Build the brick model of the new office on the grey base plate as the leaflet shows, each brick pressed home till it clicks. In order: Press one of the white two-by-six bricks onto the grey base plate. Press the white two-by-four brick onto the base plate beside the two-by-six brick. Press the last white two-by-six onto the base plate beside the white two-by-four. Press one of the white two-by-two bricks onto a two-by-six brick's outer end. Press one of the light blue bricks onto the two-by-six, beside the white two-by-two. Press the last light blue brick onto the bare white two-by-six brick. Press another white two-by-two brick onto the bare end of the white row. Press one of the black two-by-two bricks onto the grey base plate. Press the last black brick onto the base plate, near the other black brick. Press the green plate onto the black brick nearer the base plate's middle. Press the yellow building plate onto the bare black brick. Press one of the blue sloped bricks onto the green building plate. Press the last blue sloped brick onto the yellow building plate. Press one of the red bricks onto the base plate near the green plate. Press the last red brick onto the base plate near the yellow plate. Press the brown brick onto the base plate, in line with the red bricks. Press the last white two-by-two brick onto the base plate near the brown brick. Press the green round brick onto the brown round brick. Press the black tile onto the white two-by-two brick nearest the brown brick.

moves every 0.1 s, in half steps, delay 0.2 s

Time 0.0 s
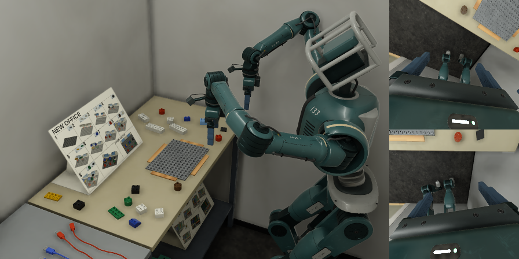C531 R562714657500600500519500598110e623636693 L520704572501600500520500598110e545662503

hold
B502498503
B506494510
B513488519
B519482529
B525477538
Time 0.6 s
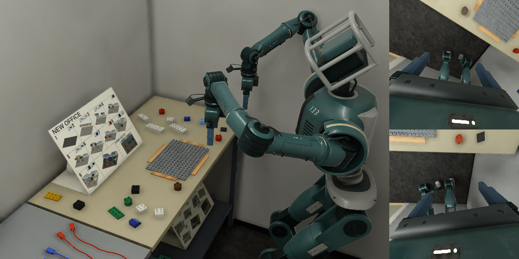C531 R558714657500600500516500599110e618636695 L518704572501600500517500599110e545662503

B529473544
B533470549
B535468553
B536468554
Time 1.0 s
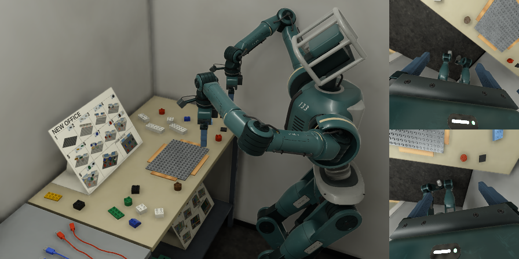C531 R537714659500600500503500600110e592636705 L509704569501600500504500600110e546662505

B536468554
B535469552
B532471549
B528474543
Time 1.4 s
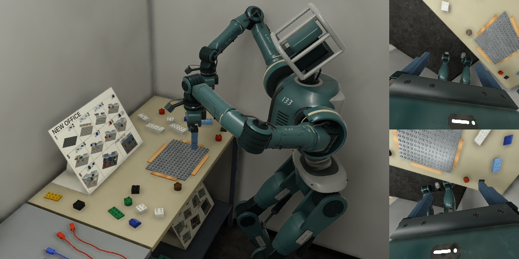C531 R511714658500600500486500599110e558636712 L499704564501600500487500599110e545662507

B523478536
B518483528
B512489518
B506495509
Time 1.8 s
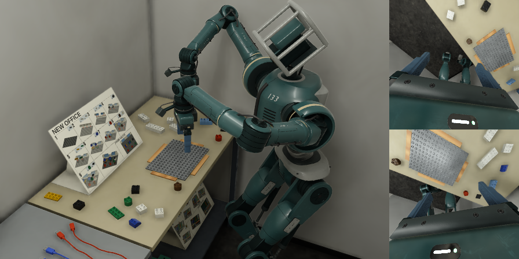C531 R494714654501600500475500597110e534636713 L492704560501600500476500597110e545662508

hold
hold
hold
hold
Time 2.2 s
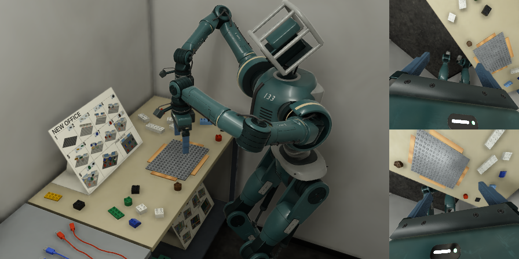C531 R492714653500600500473500596110e531636713 L492704559501600500474500597110e545662508

R482502523500508500500
R460506546500518500500
R445512566500528500500
R437518575500534500460
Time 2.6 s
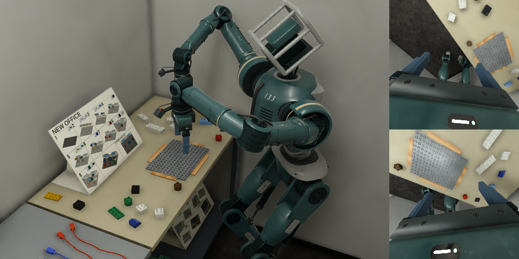C531 R488715658500600500480500598110e531638715 L492704559501600500474500597110e545662508

R434524578502536501460
R434530578502536501460
R437538575502536501460
R440548572502534501460
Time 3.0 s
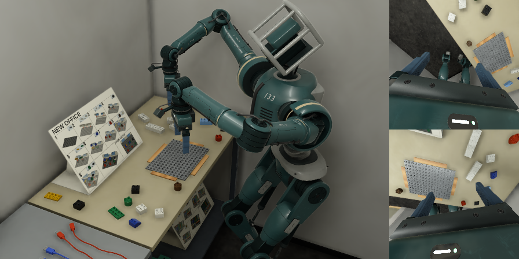C531 R473719675501600500506500600090e530644719 L491704559501600500474500597110e545662508

R445558566501532503465
R450566561501532503500
R455576553500530500500
R464586543500528500500
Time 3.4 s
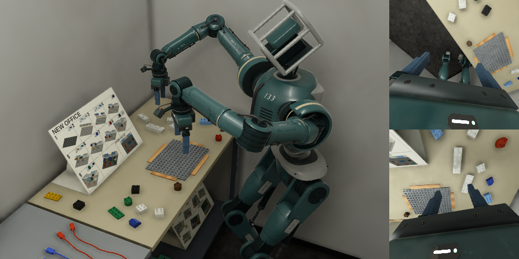C531 R461732690500600500532500595054e524650719 L491704559501600500474500597110e545662508

R475588528501524503500
R483588519501520503500
R492568509500512500500
R497546503500506500500
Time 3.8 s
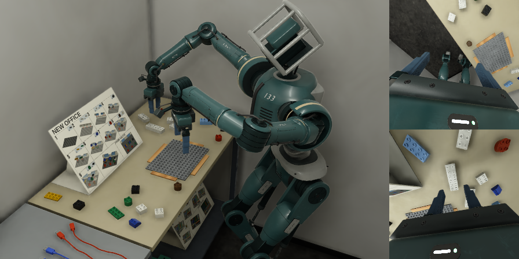C531 R455751697500600500549500587046e516659717 L491704559501600500474500597110e545662508

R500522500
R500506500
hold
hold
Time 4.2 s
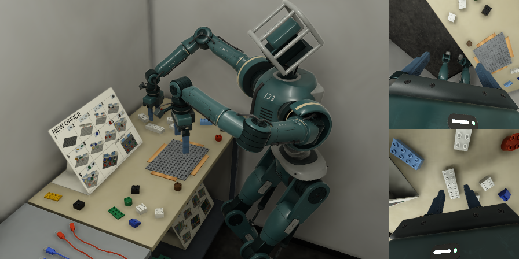C531 R454758697500600500552500586046e514662716 L491704559501600500474500597110e545662508

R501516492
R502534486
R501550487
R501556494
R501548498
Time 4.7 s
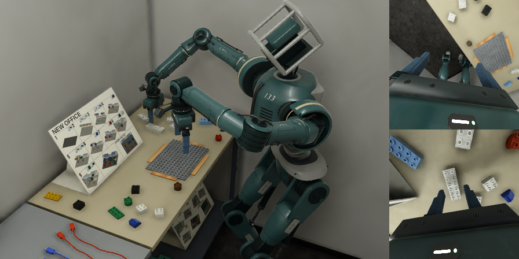C531 R454763695500600500552500586046e511665714 L491704559501600500474500597110e545662508

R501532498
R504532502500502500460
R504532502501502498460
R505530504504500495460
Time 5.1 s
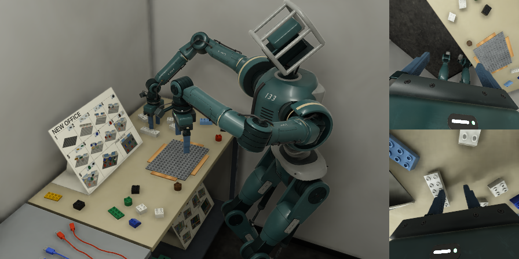C531 R454768695499600499552502586044e510667714 L492704559500600501474500597110e545662508

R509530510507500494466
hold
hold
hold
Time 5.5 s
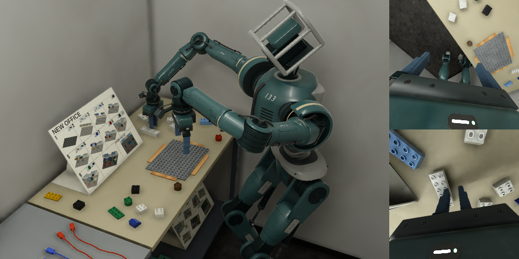C531 R453768693497600497552504586012e510667713 L492704559500600501474500597110e545662508

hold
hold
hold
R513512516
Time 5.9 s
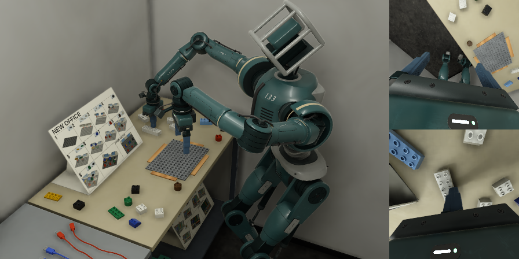C531 R453768693497600498552503585000e510667713 L492704559500600501474500597110e545662508

R513494514
R503482503
R493476491
R486482481500498500500
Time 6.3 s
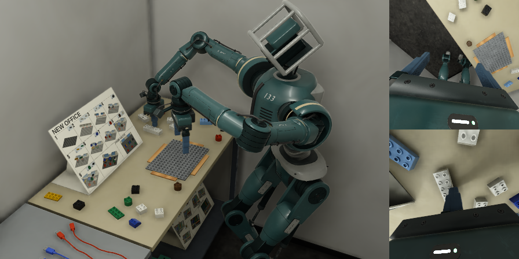C531 R454767695500600500552500585000e511666714 L491704560501600500474500597110e545662508

R484492478500498500540
R484500482500498500540
R488502486500498500540
R494502493500500500537
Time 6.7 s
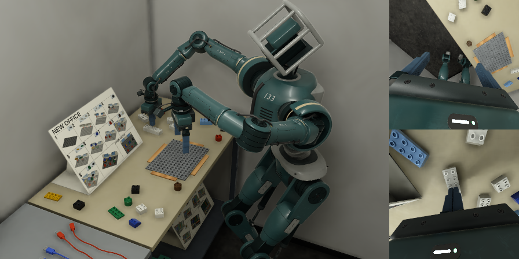C531 R451764690500600500551500586009e508665710 L491704559501600500474500597110e545662508

hold
hold
hold
hold
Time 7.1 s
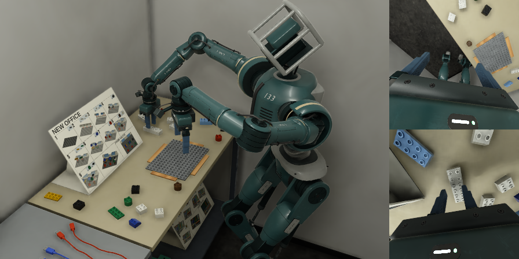C531 R450764690500600500551500586045e508666709 L491704559501600500474500597110e545662508

hold
R507508505
R511516509
R509524508
R504530506
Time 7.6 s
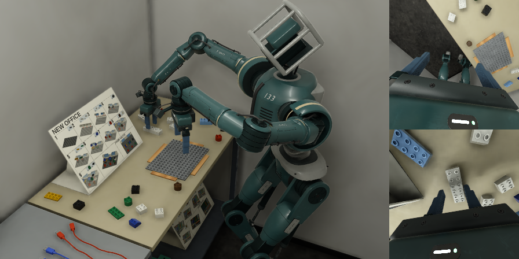C531 R451766691500600500551500586046e508666710 L491704559501600500474500597110e545662508

R501528503
R500520500
R500510500
hold
